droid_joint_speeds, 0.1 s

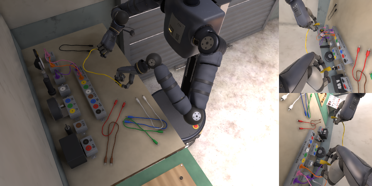R joints 44 38 -41 135 30 -84 -18, 509 -127 235, 66 -29 -69, 41 91 0, 1, tips 17 34 106, 20 56 108, 6 45 62, -10 43 56, -22 42 51. L joints 43 38 -41 135 30 -85 -18, 509 127 235, 66 29 -69, -41 91 0, 1, tips 19 -34 106, 19 -56 108, 7 -45 63, -10 -43 56, -22 -42 51. Torso joints 757. Base. Camera 751 811 1214, -26 -51 -82, -89 46 0

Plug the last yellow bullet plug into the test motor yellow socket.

[-0.05, 0.00, -0.02, -0.18, -0.04, 0.20, -0.09, 1.00, 0.000, 0.000, 0.000, 0.000, 0.000, 0.000, 0.000, 0.000, 0.000, 0.000, 0.000, 0.000, 0.000, 0.000, 0.000, 0.05, -0.19, -0.14, -0.18, -0.16, 0.01, -0.01, 1.00, 0.000, 0.000, 0.000, 0.000, 0.000, 0.000, 0.000, 0.000, 0.000, 0.000, 0.000, 0.000, 0.000, 0.000, 0.000, 0.000, 0.000, 0.000, 0.00]
